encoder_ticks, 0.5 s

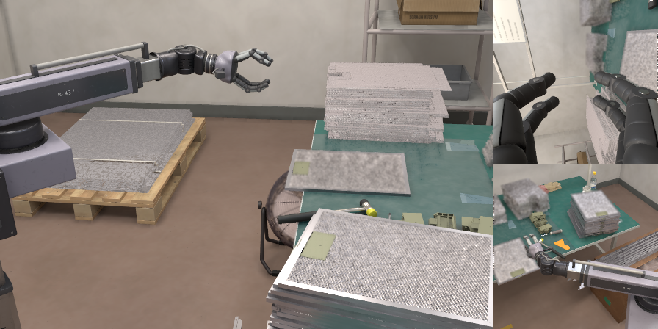R joints -3 2 48 -79 -49 -97, 751 -142 347, 70 -70 -14, -10 10 -99, 49, tips 18 -33 146, 18 32 147, -18 32 147, -18 -32 147. Torso joints 832. Camera -289 -1531 872, 51 74 -43, 81 -58 -3
2010,2,48,1147,1491,942,49,18,-33,146,18,32,147,-18,32,147,-18,-32,147,832

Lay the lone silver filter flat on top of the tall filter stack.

2010,2,47,1143,1491,946,49,18,-33,146,18,32,147,-18,32,147,-18,-32,147,773
